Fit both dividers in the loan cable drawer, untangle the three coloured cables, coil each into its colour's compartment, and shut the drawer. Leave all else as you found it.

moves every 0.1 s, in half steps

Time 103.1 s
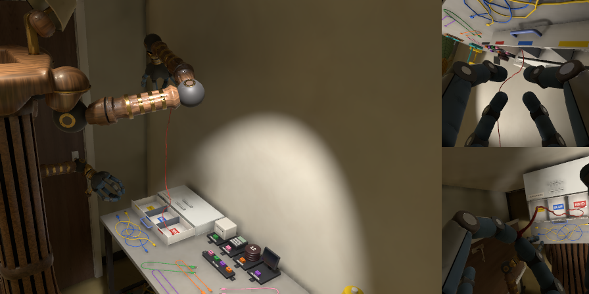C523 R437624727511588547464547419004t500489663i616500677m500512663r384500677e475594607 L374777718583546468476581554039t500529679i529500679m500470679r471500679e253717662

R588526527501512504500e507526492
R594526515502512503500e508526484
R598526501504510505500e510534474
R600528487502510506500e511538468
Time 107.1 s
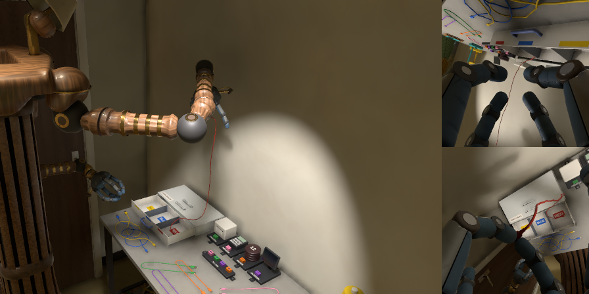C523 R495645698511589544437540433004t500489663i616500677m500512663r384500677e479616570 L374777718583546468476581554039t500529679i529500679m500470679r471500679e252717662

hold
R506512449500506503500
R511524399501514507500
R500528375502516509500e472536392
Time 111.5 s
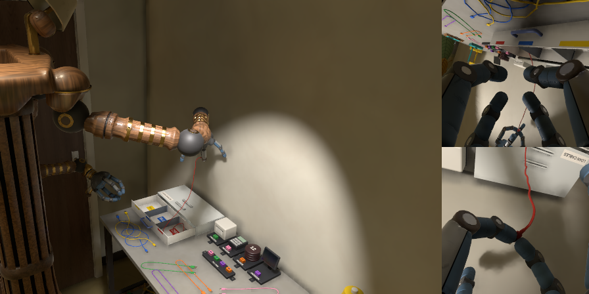C523 R490712720507595531485470594004t500489663i616500677m500512663r384500677e476640595 L374777717583546468476581554039t500529679i529500679m500470679r471500679e252717662

hold
hold
hold
R496496498
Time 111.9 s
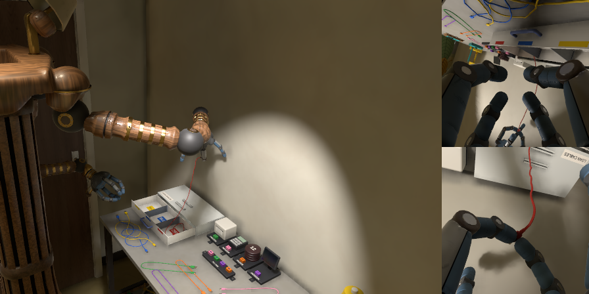C523 R490712721508595531485471594004t500489663i616500677m500512663r384500677e476640595 L374777718583546468476581554039t500529679i529500679m500470679r471500679e252717662

hold
hold
hold
hold
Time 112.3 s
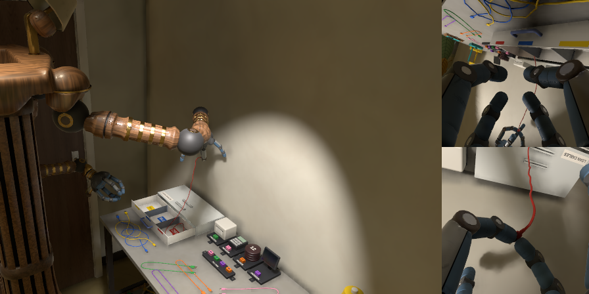C523 R490712721508595531485471594004t500489663i616500677m500512663r384500677e477640595 L374777718583546468476581554039t500529679i529500679m500470679r471500679e252717662

hold
hold
hold
R526512459498502501500
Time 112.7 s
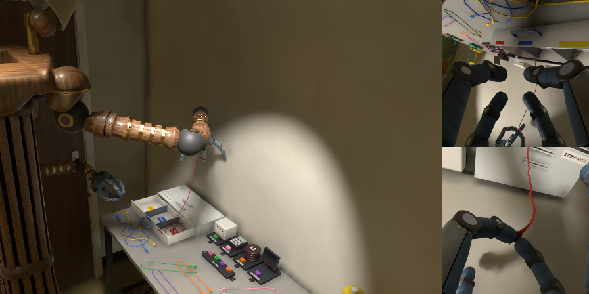C523 R490712720508595531485471594004t500489663i616500677m500512663r384500677e477640595 L374777718583546468476581554039t500529679i529500679m500470679r471500679e252717662

R554524421497504502500e501512440
R565528405e499514432
R556528404498502501500e497512436
R533530400497502502500e494512428
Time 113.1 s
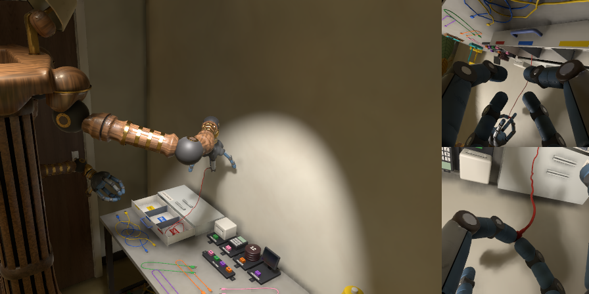C523 R504719699507596529488472595004t500489663i616500677m500512663r384500677e476643580 L374777718583546468476581554039t500529679i529500679m500470679r471500679e252717662

R506528395497504502500e488514415
R486526393496504501500
R472526394496502501500
R459528397496502501500e473516412
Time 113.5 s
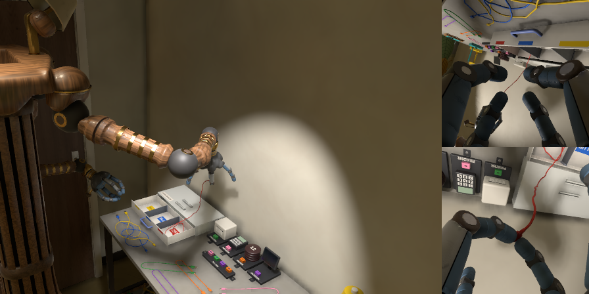C523 R501726675507596526490474596004t500489663i616500677m500512663r384500677e473646559 L374777718583546468476581554039t500529679i529500679m500470679r471500679e252717662

R451528401497504502500e471512416
R440530409495504504500e468512421
R427530418e464518429
R413528429494502502500e464516436
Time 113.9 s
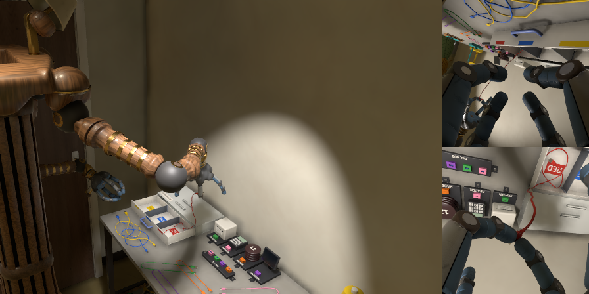C523 R487733655506597524493476597004t500489663i616500677m500512663r384500677e465650539 L374777717583546468476581554039t500529679i529500679m500470679r471500679e252717662

R403528442494504502500e467518449
R395528458495504504500e470522462
R389528473495504504500e475528479
R386528491e482534497
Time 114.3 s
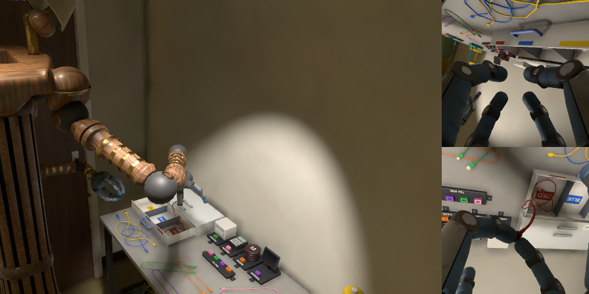C523 R464739646506597521496479598004t500489663i616500677m500512663r384500677e457655529 L374777718583546468476581554039t500529679i529500679m500470679r471500679e252717662

R385530507497502502500e490540513
R389530522495504504500
R392528538495504504500
R400528554497504502500
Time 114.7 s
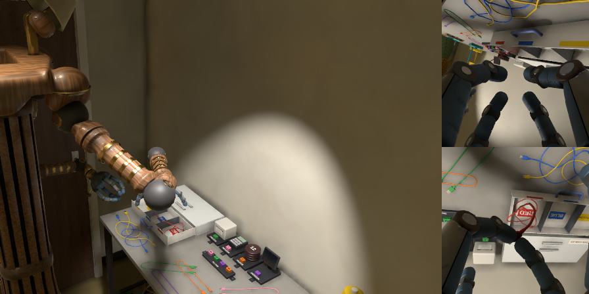C523 R440746652505598519500481598004t500489663i616500677m500512663r384500677e456666535 L374777718583546468476581554039t500529679i529500679m500470679r471500679e252717662

R409528565497504502500
R417528576497504502500
R428528586497506502500
R441528593497508502500
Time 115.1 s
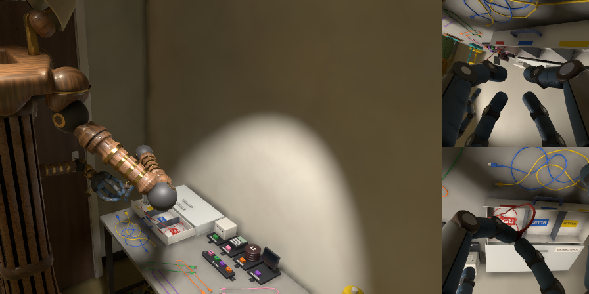C523 R423753669503599516504484599004t500489663i616500677m500512663r384500677e456681557 L374777718583546468476581554039t500529679i529500679m500470679r471500679e252717662

R453528599498508501500
R469528602498510501500
R481526595498510501500e483528601
R492514557501506502500e491512559
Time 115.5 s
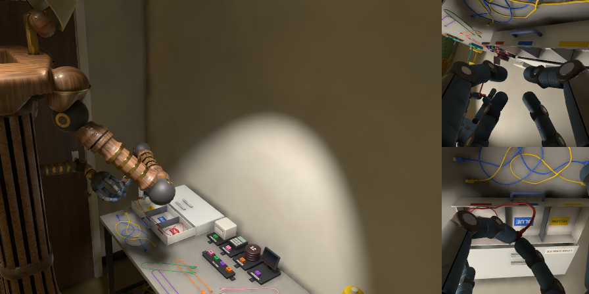C523 R416759691503599513512487598004t500489663i616500677m500512663r384500677e451690582 L374777718583546468476581554039t500529679i529500679m500470679r471500679e252717662

R498502517e498502514
hold
R502498493502500499500
hold
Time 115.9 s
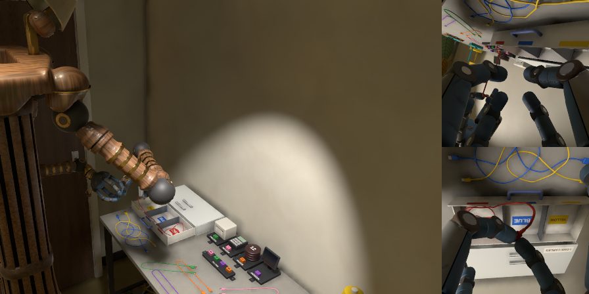C523 R416759691503599514512486598004t500489663i616500677m500512663r384500677e451691584 L374777718583546468476581554039t500529679i529500679m500470679r471500679e252717662

hold
R489510550500506500500
R480524603498514501500
R486530624497516502500e470510623
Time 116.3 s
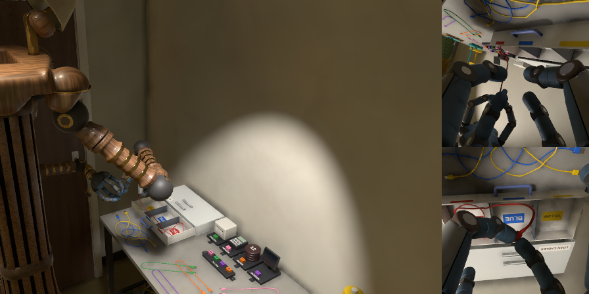C523 R414763705503599512519488597004t500489663i616500677m500512663r384500677e448693596 L374777718583546468476581554039t500529679i529500679m500470679r471500679e252717662

R507530625497516502500e477494618
R536528619500516503500e481484607
R565526604501516502500e487478590
R601524563501518502500e500476551
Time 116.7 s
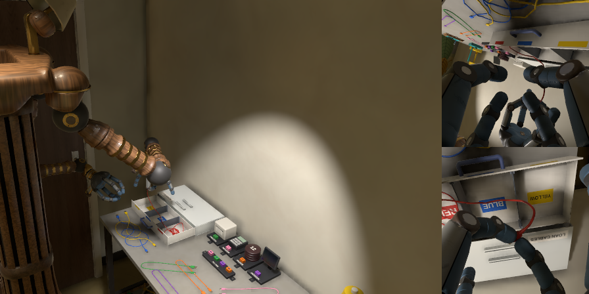C523 R424770730502600508531492595004t500489663i616500677m500512663r384500677e443690621 L374777718583546468476581554039t500529679i529500679m500470679r471500679e252717662

R624526521501518502500e510480515
R626524491503516500500e515488490
R614520473501516502500e515494480
R593518466501516502500e514496479
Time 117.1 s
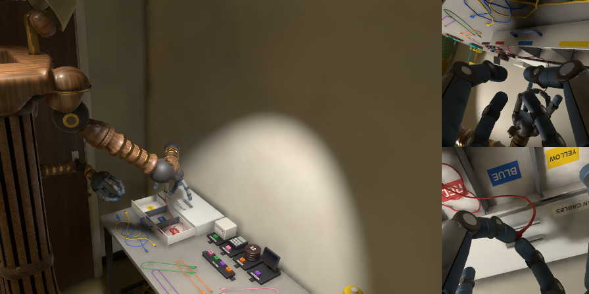C523 R451775728501600507543493590004t500489663i616500677m500512663r384500677e446687621 L374777718583546468476581554039t500529679i529500679m500470679r471500679e252717662

R575518463500514500500
R568518456499516498500
R561516451500518500500
R556516445498518501500
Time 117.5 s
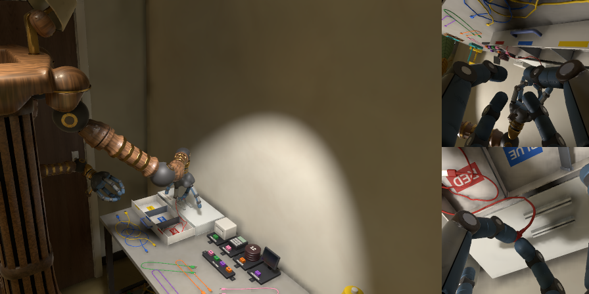C523 R466779719501600507554494584004t500489663i616500677m500512663r384500677e448688614 L374777718583546468476581554039t500529679i529500679m500470679r471500679e252717662

R548516439497520500500e508506463
R538516439498520501500
R530516445498518501500
R525518452498516501500
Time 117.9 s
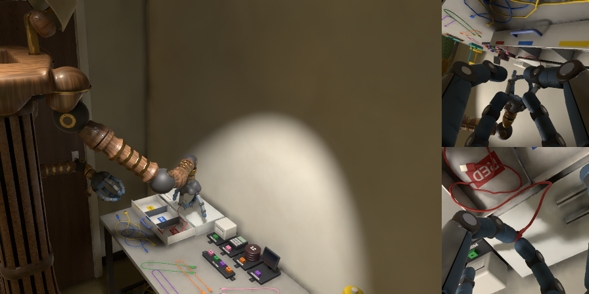C523 R474784707501600505566495575004t500489663i616500677m500512663r384500677e449690605 L374777718583546468476581554039t500529679i529500679m500470679r471500679e252717662

R523516456497516500500
R520516458497518500500
R515518458498518501500e498506478
R508516458498516501500
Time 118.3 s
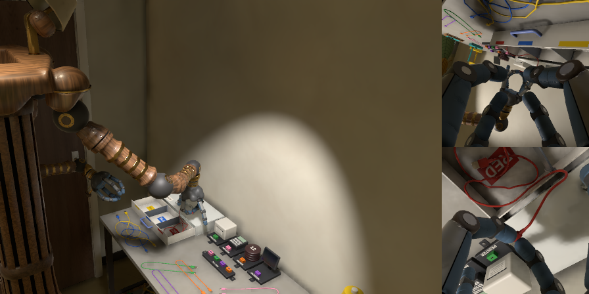C523 R479788697501600504576497565004t500489663i616500677m500512663r384500677e448693599 L374777718583546468476581554039t500529679i529500679m500470679r471500679e252717662

R499514460497514500500
R496508475497508500500
R497502492
R497498500500500500500
